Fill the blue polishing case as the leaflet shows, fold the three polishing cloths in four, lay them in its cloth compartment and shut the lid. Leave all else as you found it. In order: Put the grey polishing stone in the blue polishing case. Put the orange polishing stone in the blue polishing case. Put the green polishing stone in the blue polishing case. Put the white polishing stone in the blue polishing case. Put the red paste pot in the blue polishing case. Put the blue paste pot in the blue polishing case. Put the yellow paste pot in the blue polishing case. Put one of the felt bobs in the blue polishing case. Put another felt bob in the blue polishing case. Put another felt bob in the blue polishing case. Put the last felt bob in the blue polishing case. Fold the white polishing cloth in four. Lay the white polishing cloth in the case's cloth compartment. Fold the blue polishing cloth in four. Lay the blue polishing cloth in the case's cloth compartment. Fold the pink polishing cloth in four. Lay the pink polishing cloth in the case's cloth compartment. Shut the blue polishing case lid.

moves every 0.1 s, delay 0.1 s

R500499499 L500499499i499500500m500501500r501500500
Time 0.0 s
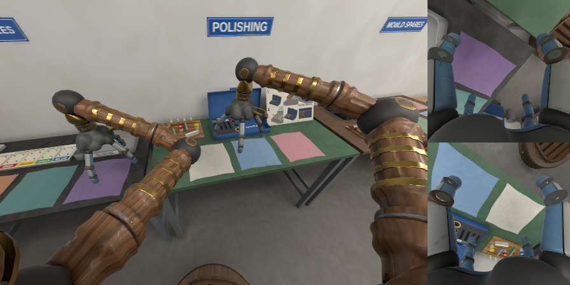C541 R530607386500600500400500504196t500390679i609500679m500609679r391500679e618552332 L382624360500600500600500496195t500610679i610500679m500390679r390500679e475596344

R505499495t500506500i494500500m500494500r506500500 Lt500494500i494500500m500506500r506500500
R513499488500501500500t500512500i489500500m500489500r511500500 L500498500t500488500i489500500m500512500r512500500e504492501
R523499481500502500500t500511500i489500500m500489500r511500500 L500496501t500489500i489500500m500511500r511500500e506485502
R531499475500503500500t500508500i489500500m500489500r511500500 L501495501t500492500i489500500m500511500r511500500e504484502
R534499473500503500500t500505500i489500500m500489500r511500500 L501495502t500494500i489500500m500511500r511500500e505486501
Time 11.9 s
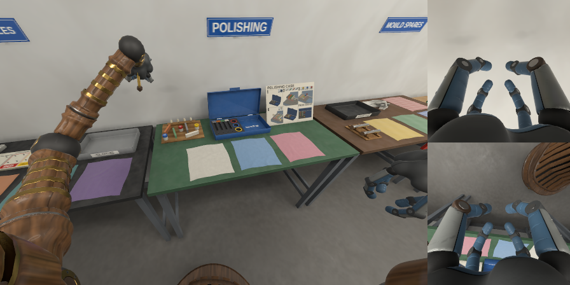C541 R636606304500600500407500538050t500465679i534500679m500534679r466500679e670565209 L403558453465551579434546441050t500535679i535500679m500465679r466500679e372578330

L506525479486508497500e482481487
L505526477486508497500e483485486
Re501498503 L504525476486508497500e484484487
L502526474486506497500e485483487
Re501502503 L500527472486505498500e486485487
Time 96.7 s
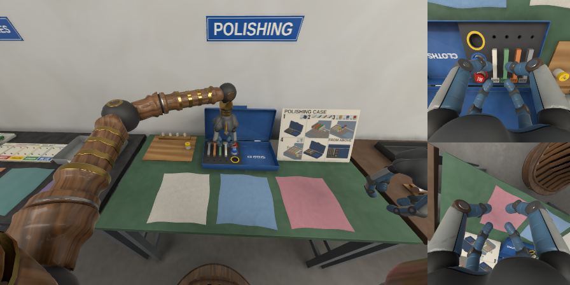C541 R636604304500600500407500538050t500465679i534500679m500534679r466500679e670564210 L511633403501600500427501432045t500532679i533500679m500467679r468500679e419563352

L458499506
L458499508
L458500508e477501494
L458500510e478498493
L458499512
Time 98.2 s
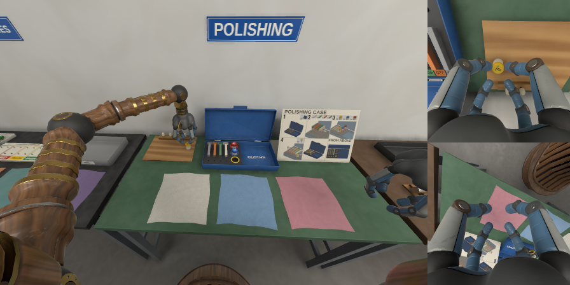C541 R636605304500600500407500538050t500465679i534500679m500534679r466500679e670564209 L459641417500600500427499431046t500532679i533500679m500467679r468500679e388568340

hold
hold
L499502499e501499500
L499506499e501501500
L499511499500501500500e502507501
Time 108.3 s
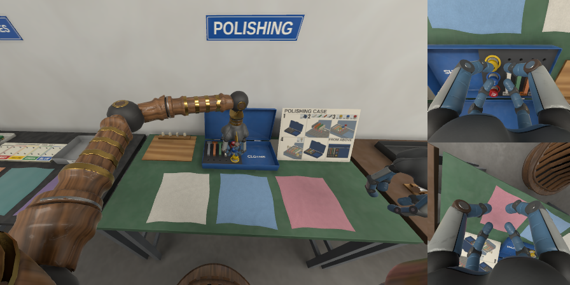C541 R636604304500600500407500538050t500465679i534500679m500534679r466500679e670564210 L522634388500600503427502432035t500527679i528500679m500472679r471500679e422562352

L456499514503500500500t500498499i499500499m500502499r501500499e466498493
L456500514503500500500t500495498i493500497m500507497r507500497e467499492
L456500513503500500500t500499500i499500500m500501500r501500500e468499491
L456499513504500500500t500496498i494500498m500506497r506500498e466500489
L456499514504500500500t500492496i489500495m500511495r511500495e467501488
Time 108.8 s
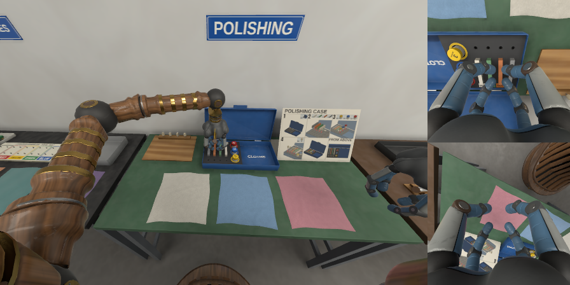C541 R636604304500600500407500538050t500465679i534500679m500534679r466500679e670564210 L498634396501600510426507433025t500522678i523500677m500478677r476500677e402561347

L456499514503500500500t500502501i502500502m500498502r499500502e469498487
L456500514503500500500
L456499514504500500500m500492504r493500504
L456499513504500500500i503500501e472501485
L456500514504499500500e474500485
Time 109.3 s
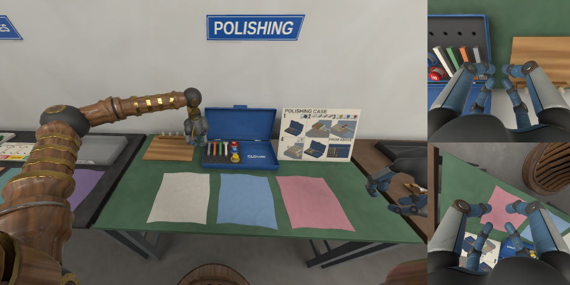C541 R636604304500600500407500538050t500465679i534500679m500534679r466500679e670564210 L474634405501599516426512433029t500524679i524500679m500476679r476500679e384561338

L459500519504499500500e479501487
L463501524503500500500e486503491
L472501532e501504501
L481501539e511506508
L486502542e519506513
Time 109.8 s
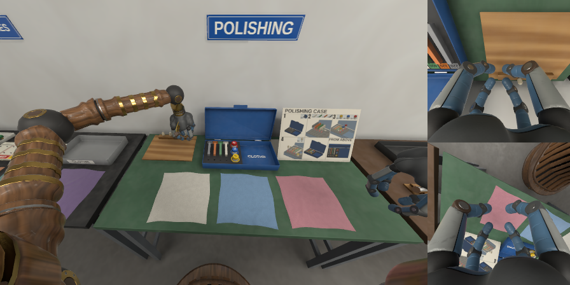C541 R636604304500600500407500538050t500465679i534500679m500534679r466500679e670564210 L457635421501598520427514434030t500524679i525500679m500475679r475500679e380563336

L487503542e521504513
L488505538
L489506531
L493511518
L498514506
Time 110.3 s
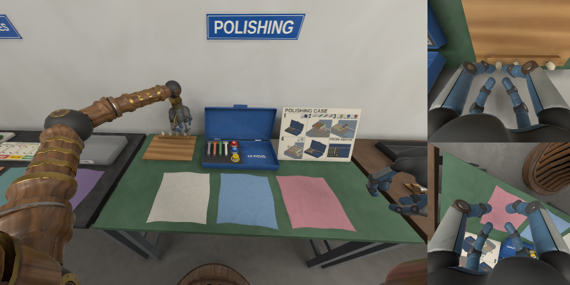C541 R636603304500600500407500538050t500465679i534500679m500534679r466500679e670563210 L451639440501598519427514434030t500524679i525500679m500475679r475500679e389566341

L500510500
hold
hold
hold
L499506499
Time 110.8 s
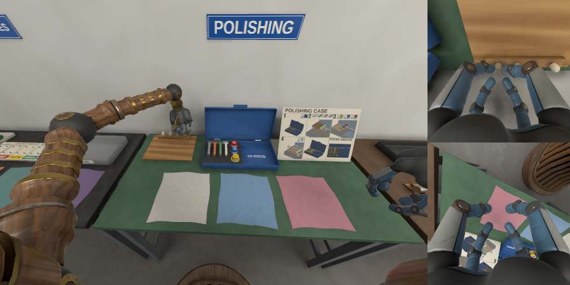C541 R636603304500600500407500538050t500465679i534500679m500534679r466500679e670563210 L451640440501598520427515434030t500524679i525500679m500475679r475500679e389567341

L499513499e503504502
Re501499503 L499516499e503507502
L499514499501500500500e502509501
L500509498
L499502499
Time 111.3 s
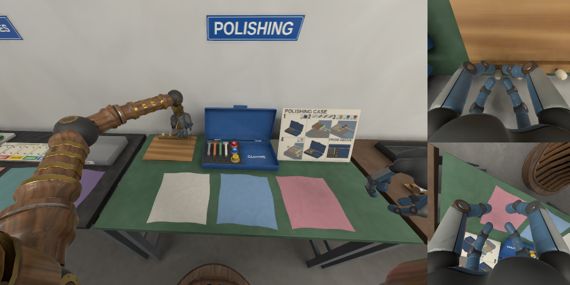C541 R636604304500600500407500538050t500465679i534500679m500534679r466500679e670564210 L451649440501598521427515434030t500524679i525500679m500475679r475500679e389571341

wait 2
Lt500497500i497500500m500503500r503500500
Lt500495500i495500500m500506500r505500500
Lt500495500i495500500r506500500
Lt500495500i495500500m500506500r506500500
Lt500495500i495500500m500506500r506500500
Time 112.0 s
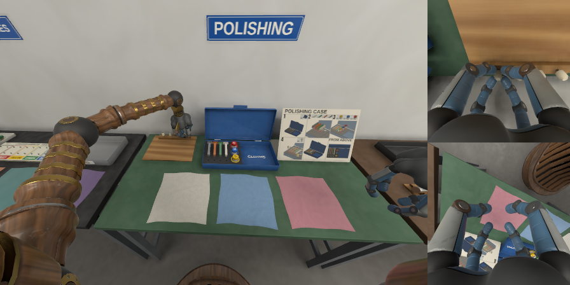C541 R636604304500600500407500538050t500465679i534500679m500534679r466500679e670564210 L451649440501598521427515434018t500519679i520500679m500481679r481500679e389571341

Lt500495500i495500500m500506500r506500500
Lt500499500i498500499m500503499r502500499
Lt500496497i494500496m500508495r507500496
Lt500493495i489500493m500512492r512500493
Lt500490494i486500492m500515491r514499491
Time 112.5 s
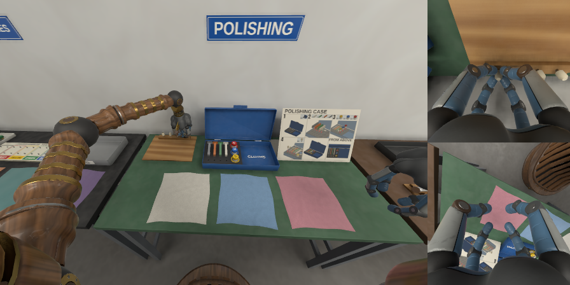C541 R636604304500600500407500538050t500465679i534500679m500534679r466500679e670564210 L451649440501598521427515434013t500517679i517500679m500484679r484501679e389571341

Lm500514492r514499492
Lm500513493r513499493
hold
hold
L499497499
L499494499
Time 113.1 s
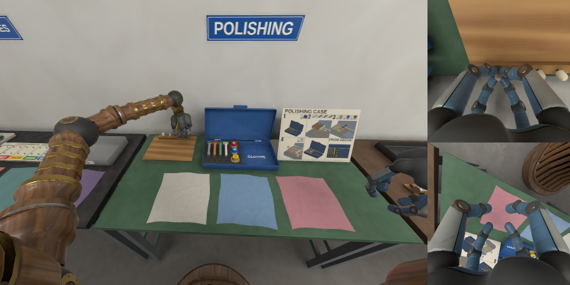C541 R636604304500600500407500538050t500465679i534500679m500534679r466500679e670564210 L451648440501598521427515434012t500516678i517500678m500484679r485500679e389571341

L499491499
L499489499
L499488499
L499486499
L499483499
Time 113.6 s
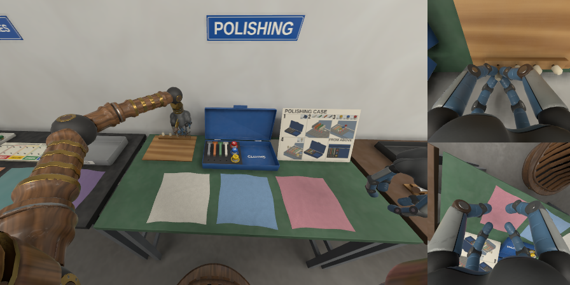C541 R636604304500600500407500538050t500465679i534500679m500534679r466500679e670564210 L451642440501598521427515434012t500516678i517500678m500484679r485500679e388569341

L500479497
L502475491e499485499
L505474484e496482497
L509483474
L512494467
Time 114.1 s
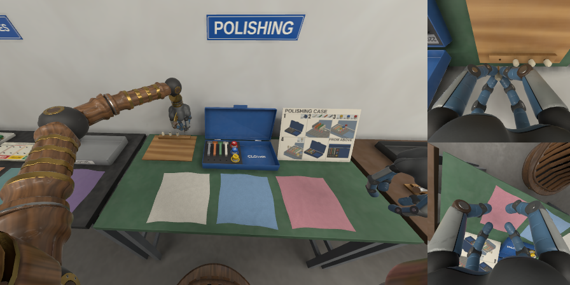C541 R636603304500600500407500538050t500465679i534500679m500534679r466500679e670564210 L454630433501598521427515434012t500516678i517500678m500484679r485500679e385561339

L512499464
L513500464e490498494
L513500464e491496494
L515500465m499513493r513501493e496497497
L519500468e502499501
